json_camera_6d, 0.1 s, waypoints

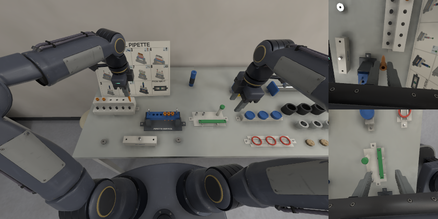R 294 -26 540, 0 56 83, 1 83 -56, 50. L -166 -79 588, 0 57 82, -1 -82 57, 15. Base. Head -6 55. Camera 1406, 0 -57 -82
{"right": {"position": [0.294, -0.026, 0.540], "rotation": [1.000, -0.006, 0.007, 0.009, 0.826, -0.563], "gripper": 0.050}, "left": {"position": [-0.166, -0.079, 0.588], "rotation": [-1.000, 0.005, -0.008, -0.008, -0.822, 0.569], "gripper": 0.015}, "base": [0.000, 0.000, 0.000], "head": [-0.098, 0.966]}

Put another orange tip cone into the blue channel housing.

{"right": {"position": [0.294, -0.026, 0.540], "rotation": [1.000, -0.006, 0.008, 0.009, 0.826, -0.563], "gripper": 0.050}, "left": {"position": [-0.137, -0.071, 0.579], "rotation": [-1.000, 0.009, -0.005, -0.010, -0.823, 0.568], "gripper": 0.011}, "base": [0.000, 0.000, 0.000], "head": [-0.097, 0.966]}
